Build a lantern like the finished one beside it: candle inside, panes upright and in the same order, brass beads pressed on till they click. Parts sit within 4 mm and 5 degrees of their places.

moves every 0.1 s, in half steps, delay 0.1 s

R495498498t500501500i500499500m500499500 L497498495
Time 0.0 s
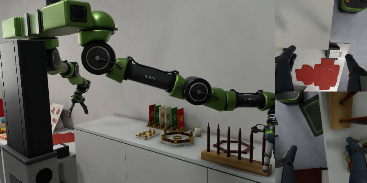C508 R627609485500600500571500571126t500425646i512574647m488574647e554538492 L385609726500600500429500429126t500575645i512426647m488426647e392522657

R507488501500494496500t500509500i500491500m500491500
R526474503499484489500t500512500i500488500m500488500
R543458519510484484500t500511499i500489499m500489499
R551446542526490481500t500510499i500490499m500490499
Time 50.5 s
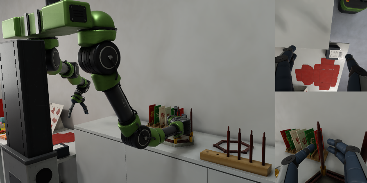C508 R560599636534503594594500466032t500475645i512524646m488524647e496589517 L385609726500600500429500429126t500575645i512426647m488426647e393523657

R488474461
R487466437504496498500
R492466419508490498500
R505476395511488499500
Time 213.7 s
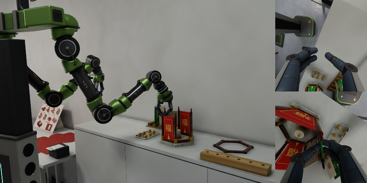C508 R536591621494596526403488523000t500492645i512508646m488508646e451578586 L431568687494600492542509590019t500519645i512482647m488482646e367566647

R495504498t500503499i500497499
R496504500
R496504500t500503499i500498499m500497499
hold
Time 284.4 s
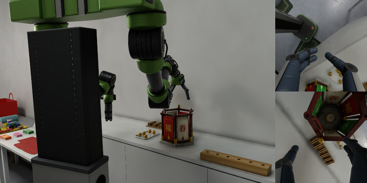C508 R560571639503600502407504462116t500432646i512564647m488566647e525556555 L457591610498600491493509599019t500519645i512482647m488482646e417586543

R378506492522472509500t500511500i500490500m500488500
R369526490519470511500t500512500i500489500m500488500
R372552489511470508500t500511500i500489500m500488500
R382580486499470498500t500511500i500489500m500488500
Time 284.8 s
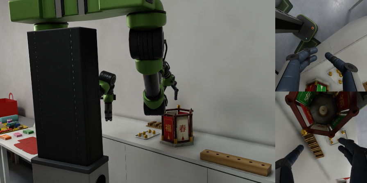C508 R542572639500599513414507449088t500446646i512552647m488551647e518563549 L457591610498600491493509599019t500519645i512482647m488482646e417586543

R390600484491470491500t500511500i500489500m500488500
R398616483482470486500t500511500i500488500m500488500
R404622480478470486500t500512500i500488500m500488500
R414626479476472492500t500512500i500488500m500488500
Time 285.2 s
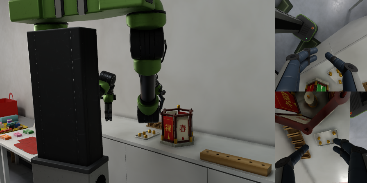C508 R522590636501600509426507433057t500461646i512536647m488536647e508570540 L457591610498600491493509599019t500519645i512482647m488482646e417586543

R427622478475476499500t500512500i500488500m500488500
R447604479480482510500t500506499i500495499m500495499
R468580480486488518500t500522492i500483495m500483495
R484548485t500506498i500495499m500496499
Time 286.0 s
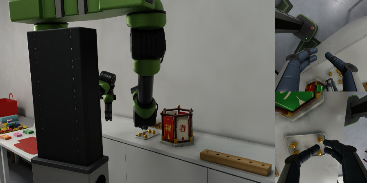C508 R509613632495600494437492423015t500484642i512516645m488516645e506572537 L457591610498600491493509599019t500519645i512482647m488482646e417586543

R501498497
hold
Rt500499500
hold
hold
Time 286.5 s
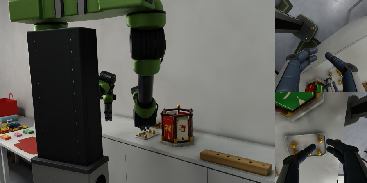C508 R509613632495600494437492422027t500477645i512522646m488521647e506572537 L457591610498600491493509599019t500519645i512482647m488482646e417586543

R501516497
R502534499
R504548498
R504550498
R502544499
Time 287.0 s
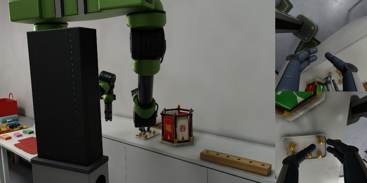C508 R509619632495600493437492422027t500477645i512522646m488521647e507572536 L457591610499600491493509599019t500519645i512482647m488482646e417586543

R501534497
R501520497
hold
hold
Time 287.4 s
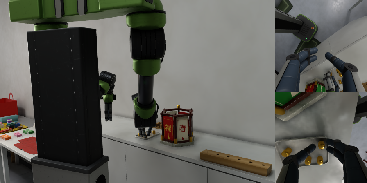C508 R510624632495600494437492422027t500477645i512522646m488521647e507573536 L457591610498600491493509599019t500519645i512482647m488482646e417586543

R499500498
hold
hold
Rt500502500i500498500m500498500
Rt500505500i500495500m500495500
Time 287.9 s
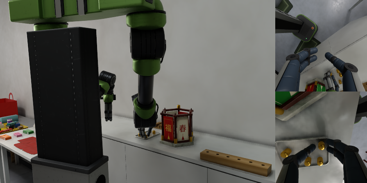C508 R510624632495600494437492422027t500477645i512522646m488521647e507573536 L457591610498600491493509599019t500519645i512482647m488482646e417586543

hold
Rt500505500i500495500m500495500
Rt500505500i500495500m500495500
Rt500505500i500495500m500495500
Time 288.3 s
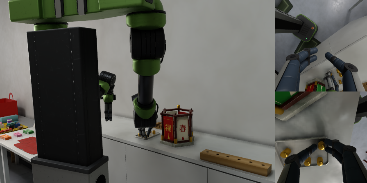C508 R510624632495600494437492422016t500483645i512516647m488516647e507573536 L457591610498600491493509599019t500519645i512482647m488482646e417586543

Rt500505500i500495500m500495500
Rt500499500i500495500m500499500
Rt500503499i500498499m500497499
Rt500508497i500495498m500494498
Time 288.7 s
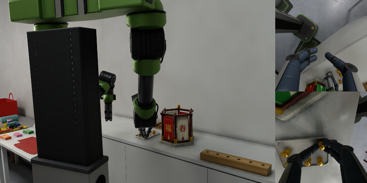C508 R510624632495600494437492422012t500484646i512512647m488514647e507573536 L457591610499600491493509599019t500519645i512482647m488482646e417586543

Rt500513494i500493496m500491496
Rt500512495
Ri500491496m500490496
Rt500511496i500491497
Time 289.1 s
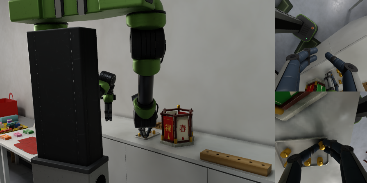C508 R510624632495600494437492422008t500487645i512512646m488513647e507573536 L457591610498600491493509599019t500519645i512482647m488482646e417586543

hold
R501488497
R501474497i500490496m500489496
R501458497t500512495
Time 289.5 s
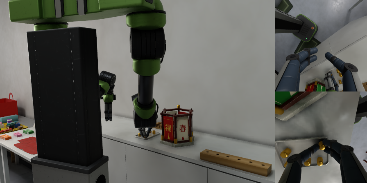C508 R510624632495600494437492422008t500487645i512512646m488513647e507573536 L457591610498600491493509599019t500519645i512482647m488482646e417586543

R501446497
R499454498
R499470498
hold
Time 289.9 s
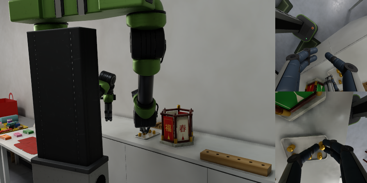C508 R510617632495600494437492422008t500487645i512512646m488513647e507572536 L457591610498600491493509599019t500519645i512482647m488482646e417586543

hold
hold
hold
R500498496
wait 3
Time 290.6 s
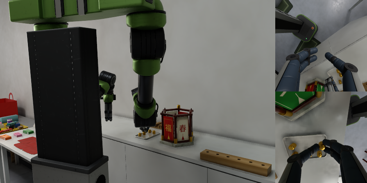C508 R510616632495600494437492422008t500487645i512512646m488513647e507572537 L457591610498600491493509599019t500519645i512482647m488482646e417586543

R502472508502500495500
R506442517505502491500
R521404530510506493500
R540382536515510499500
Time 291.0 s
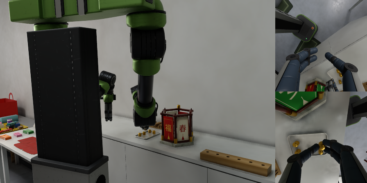C508 R511609635498600496436496423008t500487645i512512646m488513647e506571539 L457591610498600491493509599019t500519645i512482647m488482646e417586543

R563368538517516507500
R584368535518518509500
R600372532516522510500
R611380526512522506500
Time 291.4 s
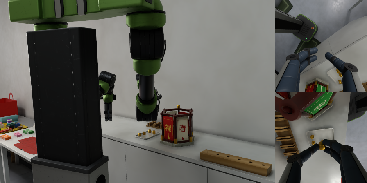C508 R522588641495600506429500429008t500487645i512512646m488513647e511566546 L457591610499600491493509599019t500519645i512482647m488482646e417586543

R618394514505524502500
R624410500500524500500
R634432477493528499500
R643448460489530501500
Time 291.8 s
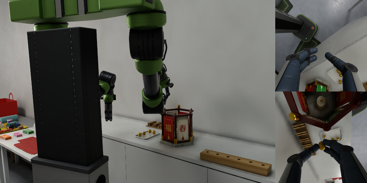C508 R542572643494600508420500440008t500487645i512512646m488513647e520559553 L457591610499600491493509599019t500519645i512482647m488482646e417586543

R647464440486532503500
R648474428486532503500
R635486421484530503500
R617496421484528503500
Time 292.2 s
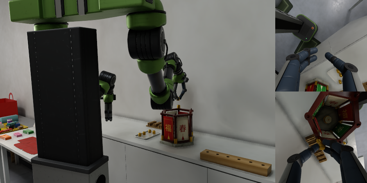C508 R566568632493600501411495455008t500487645i512512646m488513647e531556553 L457591610498600491493509599019t500519645i512482647m488482646e417586543

R586512434487520504500
R557528452491514504500
R529542473495508503500
R512546488
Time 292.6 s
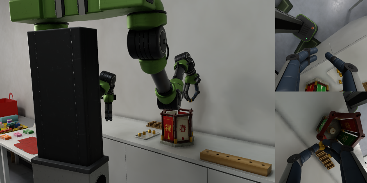C508 R577570624491599496407490464008t500487645i512512646m488513647e536556551 L457591610498600491493509599019t500519645i512482647m488482646e417586543

R502534495
R499518498
hold
hold
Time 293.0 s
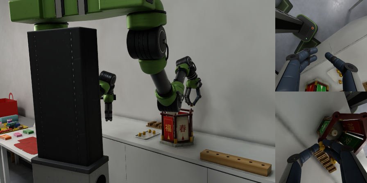C508 R578576623491599495407490465008t500487645i512512646m488513647e536558549 L457591610498600491493509599019t500519645i512482647m488482646e417586543

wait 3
R496506495
R492512493502498499500
R492518493
R496518495
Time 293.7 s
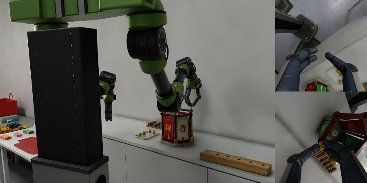C508 R577577623491599496407490464008t500487645i512512646m488513647e536560547 L457591610498600491493509599019t500519645i512482647m488482646e417586543

R498518496
R499516498
R499512498
hold
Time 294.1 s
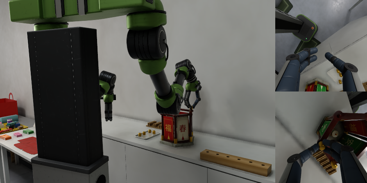C508 R577580623491600496407490464008t500487645i512512646m488513647e535561547 L457591610498600491493509599019t500519645i512482647m488482646e417586543

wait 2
Rt500506498i500495498m500494498
Rt500499500i500499500m500499500
Rt500498500i500501500m500501500
Rt500498500i500503500m500503500
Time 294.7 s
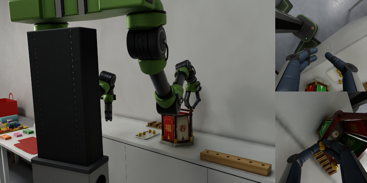C508 R577581623491600496407490464010t500485645i512513646m488513647e535561546 L457591610498600491493509599019t500519645i512482647m488482646e417586543

Rt500497500i500504500m500504500
Rt500494500i500507500m500507500
Rt500495500
Rm500503500
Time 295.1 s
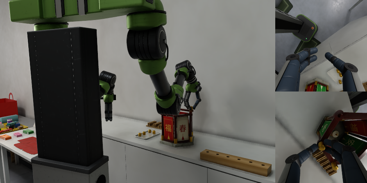C508 R577581623491600496407490464020t500481645i512518646m488519647e535561546 L457591610498600491493509599019t500519645i512482647m488482646e417586543

hold
hold
R498490496502500499500
R496474497502500495500
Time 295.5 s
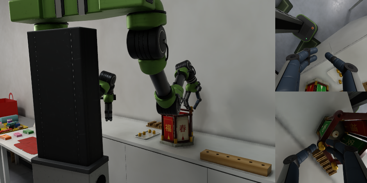C508 R577581623491600496407490464024t500479645i512520646m488520647e535561546 L457591610498600491493509599019t500519645i512482647m488482646e417586543

R496466497506500488500
R494468496508500480500
R493478495508500480500
R494486496506500484500
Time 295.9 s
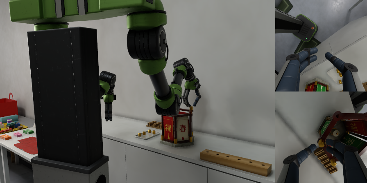C508 R577576622499600500407499464024t500479645i512520646m488520647e533562546 L457591610498600491493509599019t500519645i512482647m488482646e417586543

hold
hold
hold
hold
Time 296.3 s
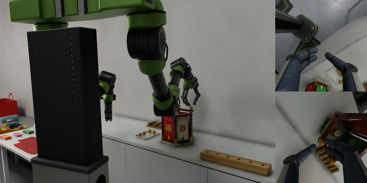C508 R577575623503600501407503464024t500479645i512520646m488520647e532563545 L457591610498600491493509599019t500519645i512482647m488482646e417586543

hold
hold
Rt500514500i500486499m500486499
hold
hold
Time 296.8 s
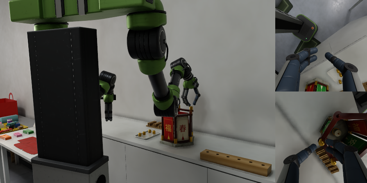C508 R577575622503600501407503464012t500485646i512514646m488514647e532563545 L457591610498600491493509599019t500519645i512482647m488482646e417586543

Rm500495499
hold
Ri500499500
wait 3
R501508497
R502518499
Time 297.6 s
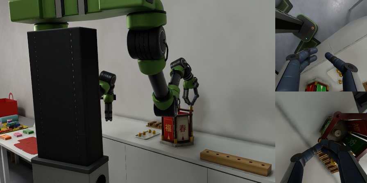C508 R577575622503600501407503464000t500493645i512506646m488507646e532563545 L457591610498600491493509599019t500519645i512482647m488482646e417586543

R502526499
R500528500
R499532498t500500499
R499540498
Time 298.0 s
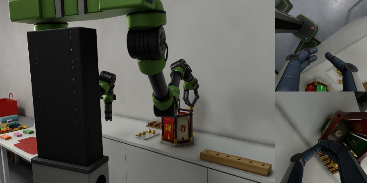C508 R577577623504600502407504464000t500492645i512505645m488506645e532563544 L457590610499600491493509599019t500519645i512482647m488482646e417586543

R502538499i500503503m500501502
Rt500503499i500504504m500503503
R502536499497500504500t500505499i500507505m500505504
Rt500507500i500509506m500507505
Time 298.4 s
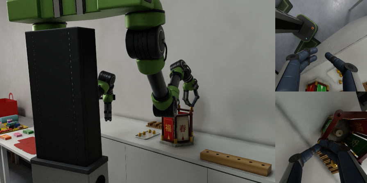C508 R577578623504600502407505464000t500490645i512504644m488504644e532563544 L456591609499600491493509599019t500519645i512482647m488482646e417586543

R503538496
hold
hold
R500530496
